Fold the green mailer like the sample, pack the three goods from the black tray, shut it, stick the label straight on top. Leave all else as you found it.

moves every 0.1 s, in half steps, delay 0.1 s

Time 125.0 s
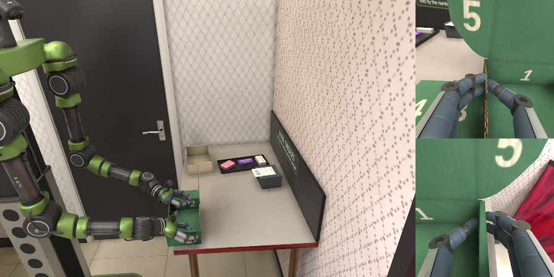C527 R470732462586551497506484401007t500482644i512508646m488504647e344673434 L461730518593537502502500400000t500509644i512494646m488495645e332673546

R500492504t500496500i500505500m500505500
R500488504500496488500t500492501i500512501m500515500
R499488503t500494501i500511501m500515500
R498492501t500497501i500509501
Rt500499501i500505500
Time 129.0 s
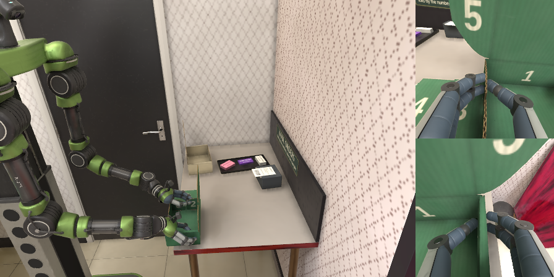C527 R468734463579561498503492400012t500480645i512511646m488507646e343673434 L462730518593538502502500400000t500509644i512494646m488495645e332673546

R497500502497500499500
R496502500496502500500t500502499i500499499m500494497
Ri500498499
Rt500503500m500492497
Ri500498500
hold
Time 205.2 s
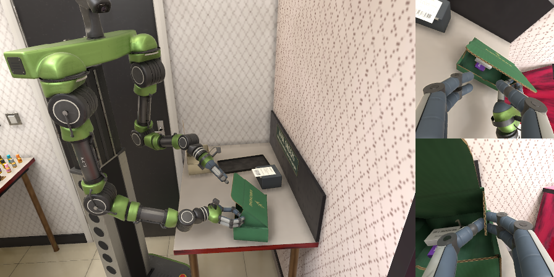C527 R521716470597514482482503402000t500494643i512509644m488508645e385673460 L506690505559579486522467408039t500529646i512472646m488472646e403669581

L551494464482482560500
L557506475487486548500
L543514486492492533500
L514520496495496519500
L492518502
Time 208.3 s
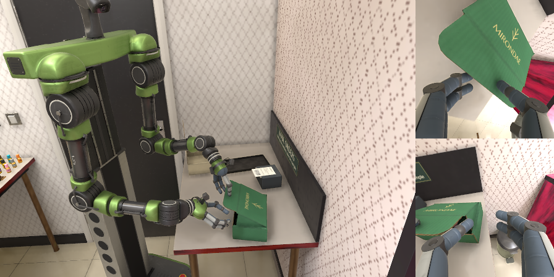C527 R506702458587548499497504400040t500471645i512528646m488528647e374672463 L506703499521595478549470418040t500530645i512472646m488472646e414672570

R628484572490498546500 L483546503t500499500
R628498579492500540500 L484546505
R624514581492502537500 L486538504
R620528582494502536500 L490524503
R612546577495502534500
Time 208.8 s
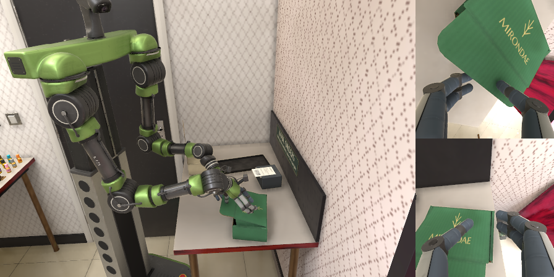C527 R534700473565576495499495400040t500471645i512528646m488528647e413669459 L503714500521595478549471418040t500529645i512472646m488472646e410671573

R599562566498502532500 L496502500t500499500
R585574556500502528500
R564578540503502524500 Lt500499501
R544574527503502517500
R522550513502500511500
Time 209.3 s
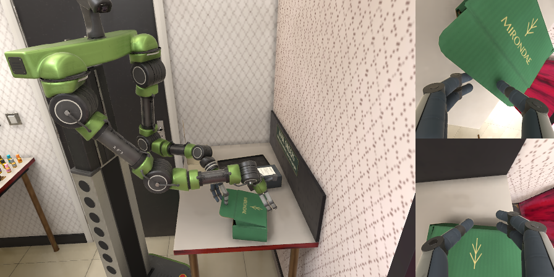C527 R556714487544589493498493400040t500471645i512528646m488528647e445652465 L502715500521595478549470418040t500529645i512472646m488472646e409671573

R507522503502500503500
hold
hold
hold
Lt500499499
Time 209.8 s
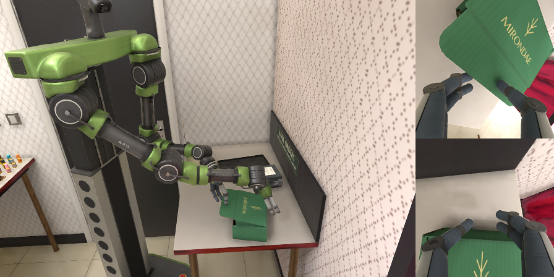C527 R559720489540591493498494400040t500471645i512528646m488528647e453645467 L502715500521595478549470418040t500529646i512472646m488472646e409671574

hold
R493508500 L494510501498500501500
R485520502500502500500 L488524503494502501500
R478526502 L484544505488506500500t500499500
R476524503500502500500 L488560503481512500500
R482514501500502500500 L495562503478514499500
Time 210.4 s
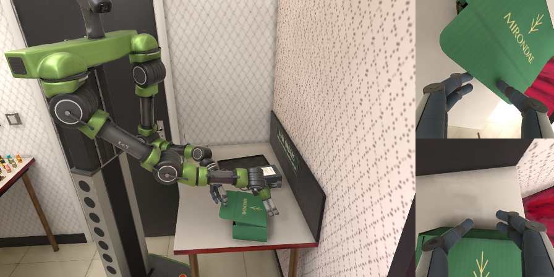C527 R558723489540591493498494400040t500471645i512528646m488528647e452646467 L501719500520595475548468418040t500529645i512472646m488472646e407671574

L504552502478514499500
L510540501482516497500
R497500499 L516536500484518496500
L522532498485520495500
L524526497487520494500
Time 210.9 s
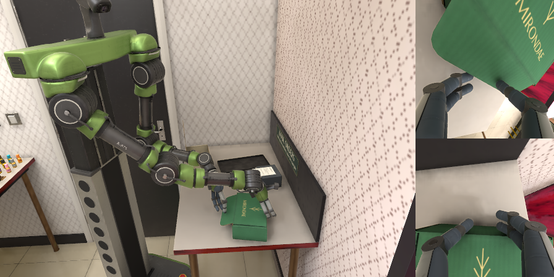C527 R555725489540591493497494400040t500471645i512528646m488528647e450647467 L502729501517589458537454419039t500528645i512472646m488472646e407671571

L524516497489518493500
L520506497492514495500
L517494497497510495500t500500501
L517486497499510494500t500501501
Rt500499501 L517480497499508494500
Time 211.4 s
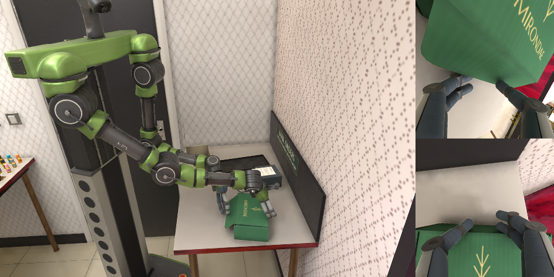C527 R556725489540591493497494400040t500471645i512528646m488528647e451647467 L506732500515584448525446420039t500528645i512471647m488472646e413672567

L518476499501510495500
Rm500500499 L518472499501508495500t500502500i500505499
L518470496t500503500i500506499
L518466496i500507499
L518460496i500508499
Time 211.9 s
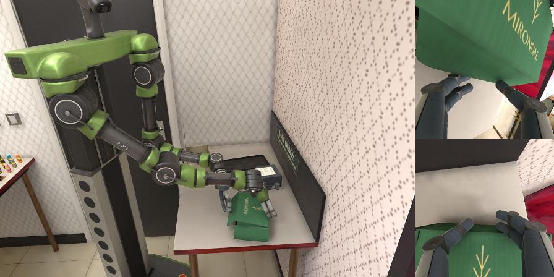C527 R556725489540591493496494400040t500471646i512528646m488528646e451647467 L509728500514583446518444419041t500528645i512468647m488472646e416673565

L518456496t500502501i500508498
L520454495503496501500i500508498
Rt500499499 L520458495504494500500
L519466493507490496500i500507498
L517474494513488490500i500507498
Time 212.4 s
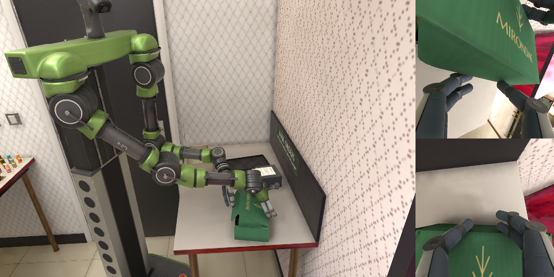C527 R556725489540591493497494400040t500471646i512528646m488528646e451647467 L513719499515583446519444420041t500530646i512471647m488472646e418673565

Rm500500501 L513480494519484481500
L511484495524484474500t500499500
L507488496528486469500
L505492497522490475500i500497500
Rt500499501 L503494498514494484500t500499500i500495501
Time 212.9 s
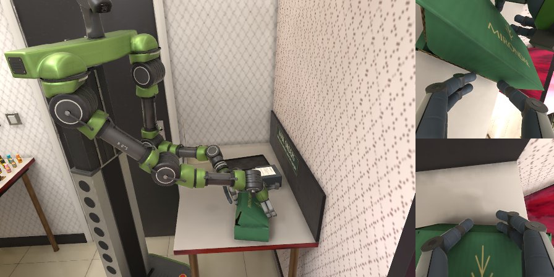C527 R556725489540591493497494400041t500471645i512528646m488528647e451647467 L516716498531586459520452415038t500530646i512477645m488472646e414672567

hold
Rt500500501 Li500497501
Lt500499500
Rm500500499
R497496499 L504500500504498495500
R503488498 L508502498512496488500
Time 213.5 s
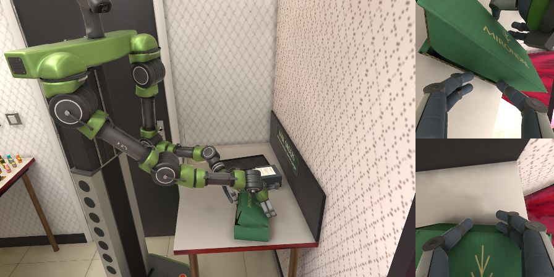C527 R556725489540591493497494400041t500471646i512528646m488528647e451647467 L516715498538586465518456412040t500529646i512473646m488472646e413672569

R499480498499498503500t500500499 L508502498517494482500
R487474501499494505500 L505500497519494481500
R474472504500494507500 L503498498520496479500
R465472505499496505500 L501498497520496479500
R463474504 L502498499518496480500
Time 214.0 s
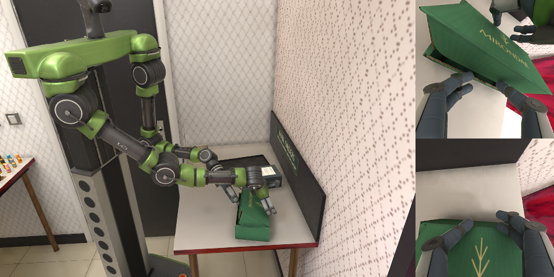C527 R555721489538592494499493400040t500471645i512528646m488528646e450648467 L518716498548584475516464408039t500529646i512473646m488472646e412672570

R461476505 L503496498517498482500
R462476507 L503498498517498485500
R462478507 L503500498516498488500
R464480506t500500501m500500501 L503504498512498493500t500501500
R467484504 L502506499
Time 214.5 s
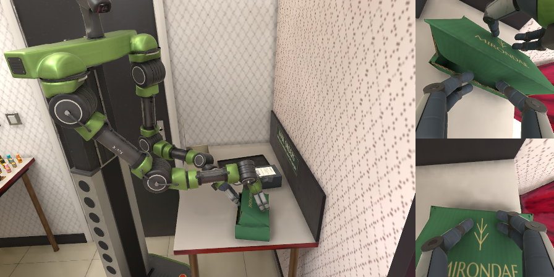C527 R547715491537593493500493400040t500471645i512528646m488528646e441655466 L518716498559579487513474404039t500528645i512473646m488472646e412672572

R474490504m500499501 L502508499503500498500
R480496503m500499500 L500510500
R485502502 L500510500
R489506502 L498512501
R491508501t500499500 L497512499t500502500
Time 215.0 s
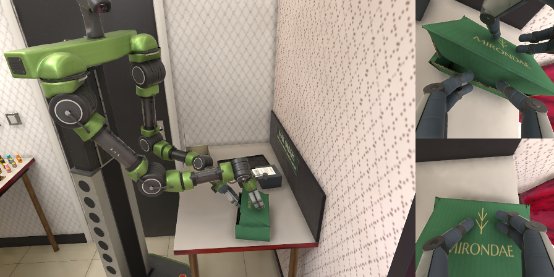C527 R542713491537593493500493400040t500471646i512528646m488528647e436659466 L518718498560579489513477403039t500528645i512473646m488472646e413672572

R491510501m500499500 L496512500
R489510502 L493508500
R489510502 L491504501t500501501
R489512502m500498499 L488502500t500501501
R489512502 L488500500
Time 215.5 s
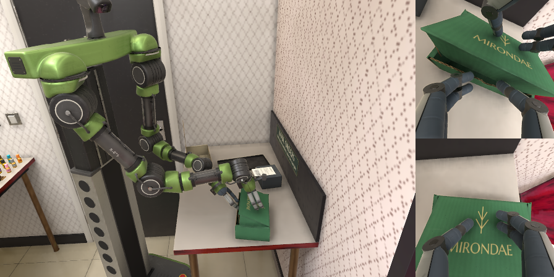C527 R541714492537593493500493400040t500471646i512528646m488528647e435659466 L517721499560579489513477403039t500529645i512473646m488472646e412672573

R491512501 L491496501
hold
Rt500498500 L499494498
Lt500502500
hold
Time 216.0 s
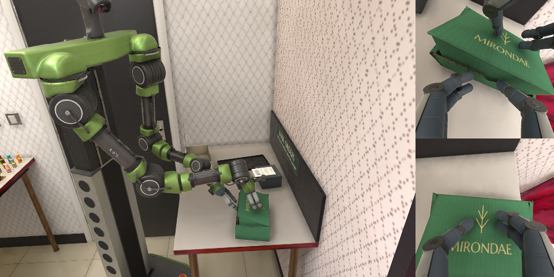C527 R541715492537593494500493400039t500472645i512528646m488527646e434660466 L515722499560579489513477403039t500529646i512473646m488472646e411671574

hold
Rt500498500m500500501
R496508500500498500500 L496492500
R496512500 L489488502
R494518501 L480486503t500503500
R494520501m500501500 L472488503t500501500
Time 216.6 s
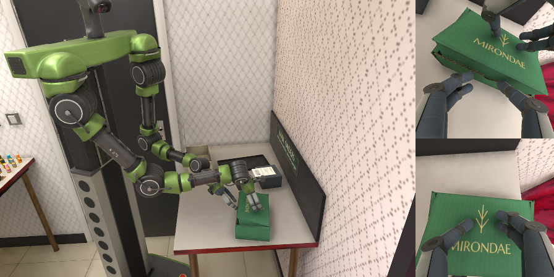C527 R540717492537593494501493400040t500470645i512528646m488527647e434660466 L514721499561579489513477403041t500530646i512473646m488472646e411671575

R491520501 L461488505t500499500
R491520501t500499501 L459488509503500498500
R489522502 L473492526522510494500
R491520501 L494498541542522488500t500499500
L510502555556530485500
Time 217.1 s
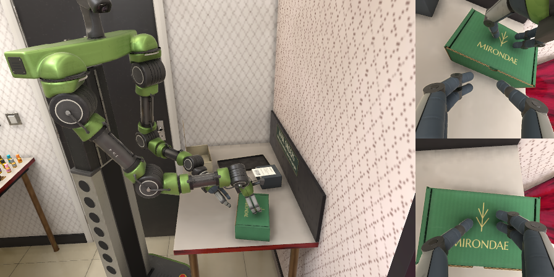C527 R539721492537593494501493400040t500471646i512528646m488528646e433660466 L508719502562578493509484402040t500530646i512473646m488472646e406670580

R495508499 L515506563561532484500
R495490499 L518506569562532483500
R493472497499500503500 L520506572562530483500
R498454489499500505500 L523506577561530481500
R500450477500502507500t500501500 L525508580561532481500
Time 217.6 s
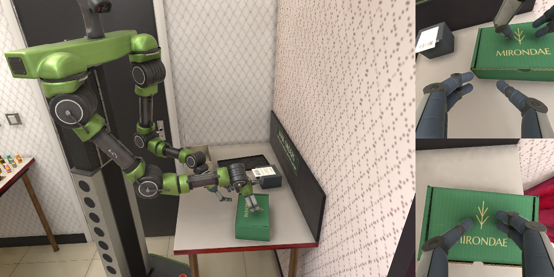C527 R539718492537593494501493400042t500470646i512528646m488528646e432661466 L512720517572568511486530406040t500529646i512473646m488472646e405670579

R500460462500506512500 L529510586563532480500
R500472451500508516500 L534510587564532482500
R503480444500510519500 L541510590564530482500
R502482442501510521500 L546510591561530481500
R502482442501510521500 L550510594561530481500
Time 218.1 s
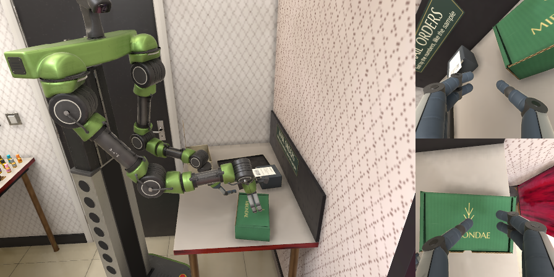C527 R539711483526596493497493400041t500470646i512528646m488528646e437658464 L520722537585549520473573437040t500529646i512473646m488472646e401669576

R501482443500510519500 L554508596561530481500
R501484443500510519500 L557506594561530481500
R501484448500510519500 L557506590559528481500
R499488463 L550504575551524483500
L541504559539518488500
